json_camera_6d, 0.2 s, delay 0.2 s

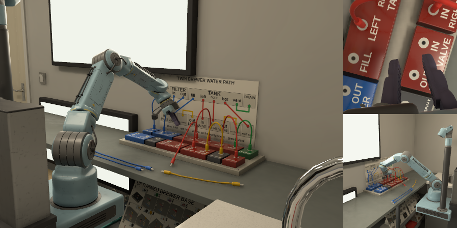R 31 42 1542, 49 87 -8, -20 3 -98, 27. Base. Camera 474, 2 -98 -19
{"arm": {"position": [0.031, 0.042, 1.542], "rotation": [0.846, -0.500, -0.187, -0.201, 0.025, -0.979], "gripper": 0.027}, "base": [0.000, 0.000, 0.000]}

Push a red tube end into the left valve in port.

{"arm": {"position": [-0.030, 0.037, 1.475], "rotation": [0.913, -0.364, 0.184, 0.138, -0.150, -0.979], "gripper": 0.027}, "base": [0.000, 0.000, 0.000]}
